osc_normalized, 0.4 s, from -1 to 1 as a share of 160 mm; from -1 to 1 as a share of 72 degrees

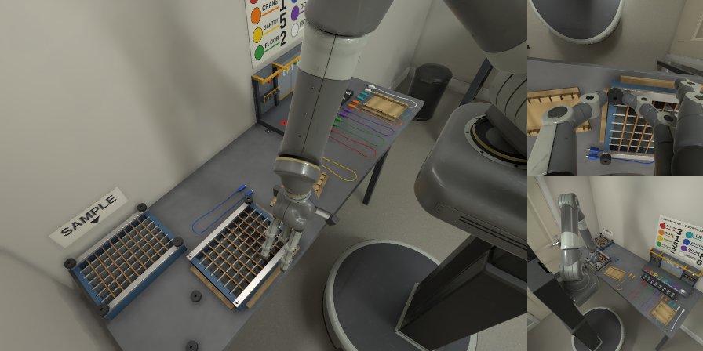R 362 249 870, 0 0 -100, 0 100 0, 22, tips 0 -24 176, 30 99 175, 0 21 177, -30 103 173. Base. Camera 165 565 1556, 43 -47 -77, -79 -61 -7

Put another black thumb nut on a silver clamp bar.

[0.002, -0.001, -0.001, 0.000, 0.002, -0.633, 0.91, 0.000, 0.000, 0.000, 0.000, 0.000, 0.000, 0.000, 0.000, 0.000, 0.000, 0.000, 0.000, 0.000, 0.000, 0.000]
